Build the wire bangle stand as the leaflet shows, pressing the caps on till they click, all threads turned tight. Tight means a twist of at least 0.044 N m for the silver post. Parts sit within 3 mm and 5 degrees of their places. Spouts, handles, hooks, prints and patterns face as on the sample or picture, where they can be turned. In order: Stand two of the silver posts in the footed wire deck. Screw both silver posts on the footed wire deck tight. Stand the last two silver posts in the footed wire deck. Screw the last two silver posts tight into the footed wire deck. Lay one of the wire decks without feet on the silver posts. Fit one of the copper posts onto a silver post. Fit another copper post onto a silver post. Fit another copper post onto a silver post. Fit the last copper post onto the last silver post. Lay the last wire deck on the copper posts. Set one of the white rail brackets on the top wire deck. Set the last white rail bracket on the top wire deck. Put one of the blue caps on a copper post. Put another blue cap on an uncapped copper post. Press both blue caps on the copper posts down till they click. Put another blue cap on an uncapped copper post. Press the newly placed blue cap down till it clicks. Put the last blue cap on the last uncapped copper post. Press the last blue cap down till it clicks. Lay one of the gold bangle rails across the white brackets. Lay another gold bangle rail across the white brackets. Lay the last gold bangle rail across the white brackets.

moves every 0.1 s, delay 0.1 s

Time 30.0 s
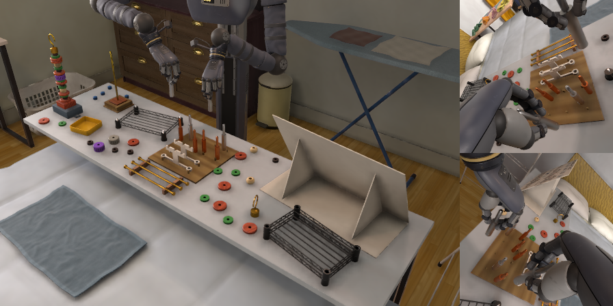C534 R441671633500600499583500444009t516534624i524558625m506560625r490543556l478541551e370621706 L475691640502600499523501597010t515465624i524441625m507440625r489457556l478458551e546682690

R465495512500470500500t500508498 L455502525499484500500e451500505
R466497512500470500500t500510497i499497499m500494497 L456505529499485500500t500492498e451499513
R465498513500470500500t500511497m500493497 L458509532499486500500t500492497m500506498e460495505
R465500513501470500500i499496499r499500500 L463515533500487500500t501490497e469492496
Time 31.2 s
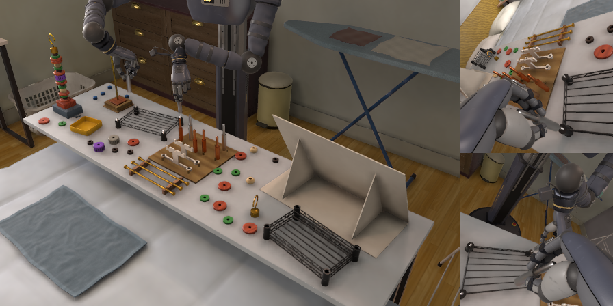C534 R397677649501600499575500566009t515534624i523557625m506560625r490543556l478541551e371622706 L448706660503600498489503599009t515465624i524442625m506440625r489457556l478458551e522678688

R467532512500472501500t500504499m500496499r500499502 L500499500t500490497m500507497
R470540511500473501500t500505499l501499502 Lt500492497i500502499m500505497
R476546509500479502500t500509497i499497499m500494497l500500501 Lt500494498i500501500m500505498
R484546505500486501500t500512497i499496499m500493497r500501500e511514493 Lt500495499m500504499r500500501
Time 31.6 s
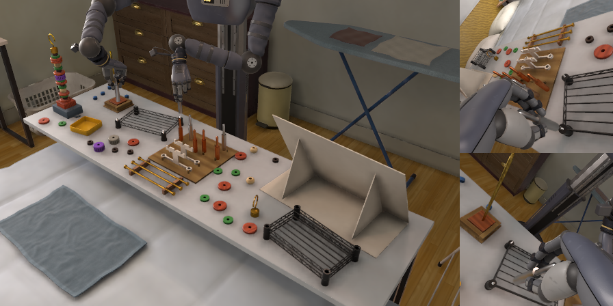C534 R384693654501600500546500589009t515534624i523558625m506560626r490542558l478541553e374627704 L448706660503600498489503599009t515465624i524442625m506440625r489457556l478458551e522678688

R492539503500493501500t500511497r500501499l500501499 Lt500493498m500505498l501500501
R498527501500497501500r500501498 Lt501491498i499503499
R500515500t500509497m500494497 Lt500493498i500502499
Rt500506498i500498499m500495498l500500499 Lt500495498i500501499m500504498
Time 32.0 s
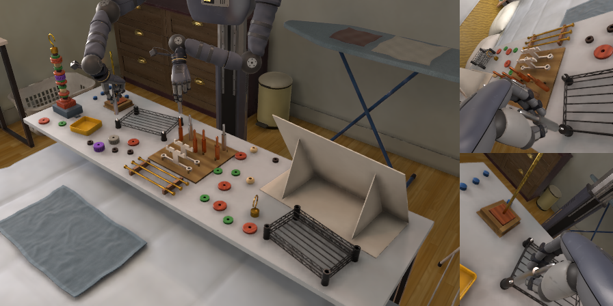C534 R382706654500600500540500592009t515535624i523557625m506560625r490543556l478542552e378631702 L448706660503600498489503599010t515465624i524442625m506440625r490457557l479458552e522678688

Rt500505498m500496498 Lt500497499m500503499r500500501
Rt500504499i500499500r500500501l501499501 Lr500501502l500501501
Rt500505499r500499502 Lt500493498i499502499m499504498
R500502500t500510497i499497499m500494497r500500501 L500502500501500501500t501487496i499505499m499507497r500501500
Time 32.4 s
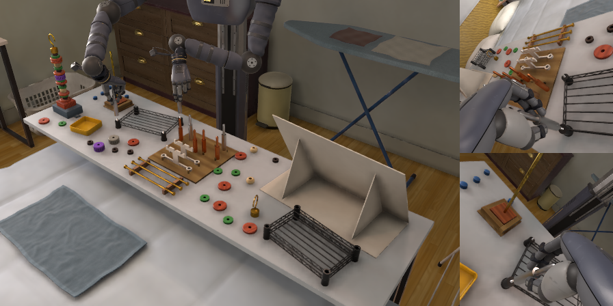C534 R382706654500600500540500592010t515534624i524557625m506560625r490543557l478541552e378631702 L448706660503600498489503599010t515466624i524442625m506440625r490458559l478459553e522678688

R499507501501500499500 L501507500501500503500t501486496r500499498l500499499e506500497
R499510501t500508498m500494498r500501499l500501499 L501510500501500503500t501487496e508500496
R499511500t500507498i500498499m500495498 L501511499501500502500t501488496m500507497l500499498
R500510500t500508498m500494498r500500499 L501510499t500491497m500506497r500499499
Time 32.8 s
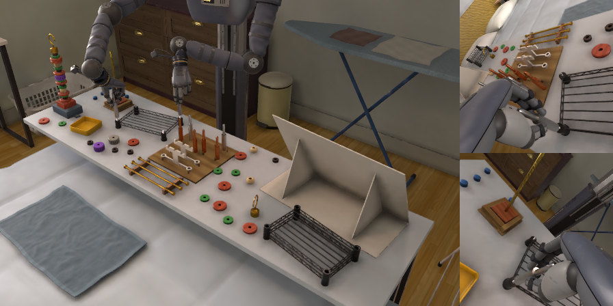C534 R382710654501600501540499592009t515534624i523557625m506560625r490543557l478542552e380633700 L448710660500600499489501599008t516464624i524442625m506440625r490457557l478458552e524679687

R500509501t500507498i500498500 L500509500t500493498i499504499m500506498
R500506500 L500506501t500494498i499503499m500505498
Rm500495498 L500503501500500501500t500495498i499502499
R500501500t500505498i500499499 Lt500495499m500504499l501500501
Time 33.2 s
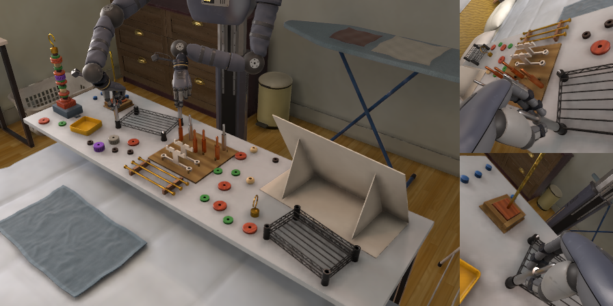C534 R382712654501600501540499592009t515534624i524557625m506560625r490543556l478542551e381634700 L448712660499600499489501599009t515465624i524442625m506440625r490457556l478458551e525679688

Rt500504499m500496499r500499501l501499501 Lt500496499r500501501
Rt500503500i499500500m500497499r500499503l501499502 Lt500492498i499503499m500505498
R500500500500501500500t500505499i499499500m500495498l501499503 Lt500490497i499504499m500506497
Rt500509497i499497499m499493497r500500501l500500501 L500501500501501499500t500491497r500500499
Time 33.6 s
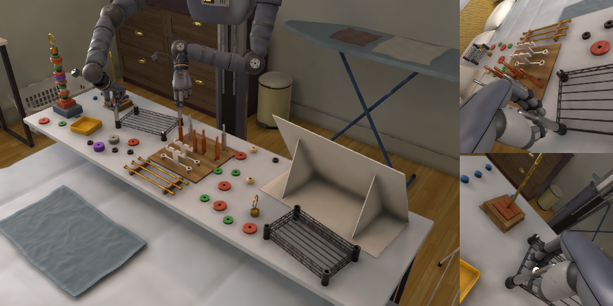C534 R382712654501600501540499591010t515534625i523558625m507560625r490542559l479541553e381634700 L448712660499600499489500599009t515465624i524442625m506440625r490458557l478458552e525679688

R500501500499505501500t500507498i500497499m499495498r500501499l500500499 L500501500501505499500m500505498r500499499l500500499
R500501500499510501500t500505499i500499500 L500501500500510499500t500493498
R500501500499522501500t500505499i500499500r500500499 L500501500500522500500t500492498i500503499
R500501501499538500500t500506498 L501501500500538500500r500500499e535494474
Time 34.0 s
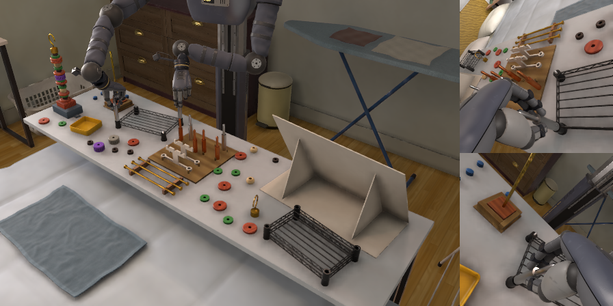C534 R382712655500600500555500584009t515534624i524558625m506560625r490543558l478541552e379635702 L448712660500600500506500600009t515465624i524442625m506440625r490457556l478458551e529679685

R500501501499549500500t500504499m500496499e478503528 L501501500500549500500
R499501501500553499500t500503499i500499500m500497499r500500501l500500501 L501501500500553500500
R499501501500554499500r500499502l500500502 L501501500501554500500
R499501501500554499500t500502499r500499503e474500549 L500501500501554500500t500494498i499502499m500504498e532469459
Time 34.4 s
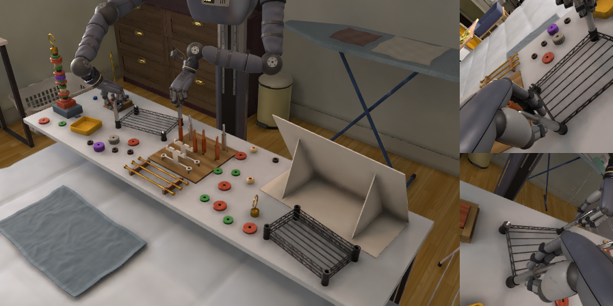C534 R382712655499600500597501525010t515534624i524558625m506560625r490542559l478541553e370637716 L448712660500600500571500570009t515465624i524442625m506440625r490457556l478458551e546672671

R500501501500553500500i499500500l501499502 L500501500501554501500i499501500
R500501501500552500500r500500502l501499502 L500501500501553501500t500495499m500504499r500500501l500500501
R499500501499550499500t500505499i499499499 L501501500501550501500t501491498i499502500m500504499
R499500501499547499500t500509498i500497499m500495498r500500499l500501499e486487538 L501500499500546501500t501489497i499504499m500506498
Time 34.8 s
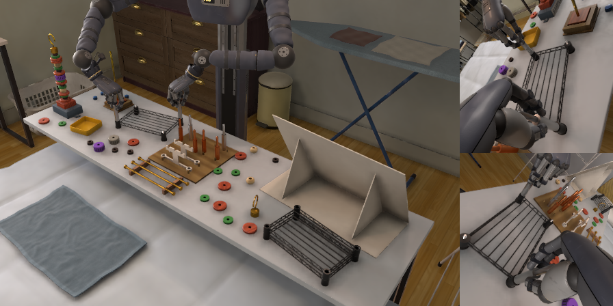C534 R382712655499600500588501452010t515534624i523558625m506560625r490541561l479540556e361635736 L448712660500600500600500501010t515466624i523442625m506440625r490457557l478458551e551656654

R499501501499544500500t500511497i500495498m500493497r500500497l500501498 L500500499500542501500t501491497i500503499m500505498r500500499
R499501501499538500500i499495498 L499501499501537500500t500494498i500502499m500504498
R500501501500532500500t500508498m500493498r499500497l500501498 L499501499501531500500t500496499i500501500m500503499r499500500l501500500e480487491
R500501501500528500500t500507498i499497499m500494498r499501498l500501498 L499500500500528501500t499497499r500501501l501501501
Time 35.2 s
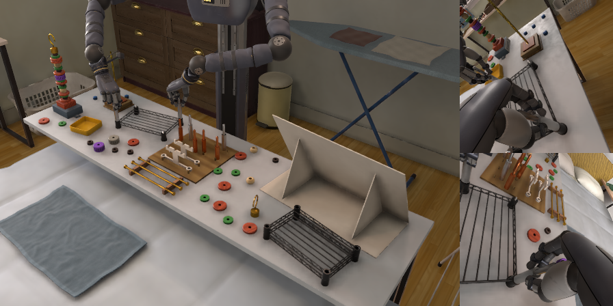C534 R383712655500600500549500413009t516535624i524558625m506560625r490541559l478541553e358629745 L448712660500600500586500449009t516466624i524442625m506441624r490457556l478458552e544646647

R500501501500527500500t500506498r500501498e500502511 L499500500500528501500t499494498i500502499r500501502
R500501501500528500500l500500498e504515514 L499500500500529500500t499494498
R500501501500530500500t500505499m500495498r500501499l500500499e507523515 L499500500500530500500t499495499i500501500
R500501501500531500500t500504499i499498499r500501500e511529514 L499500500500530500500t499493498i499501500
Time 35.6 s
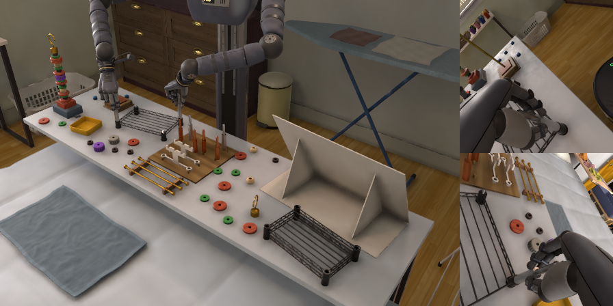C534 R383712655500600500510500401009t515535624i524558625m506560626r490542557l478541551e359634750 L448712660499600501558501419010t516466624i524442625m506441625r490458558l478459553e535645647

R500501501500530500500t500505499l501500501 L499500500500529500500t500490497i499503499m500505498r500499499
R500501500500528500500t500505499r500500501 L499500500499527500500t500491497m500504498l500499499
R500500500500521500500t500504499 L499500500499520500500t499493498i500502499r500499498
Rt500505499
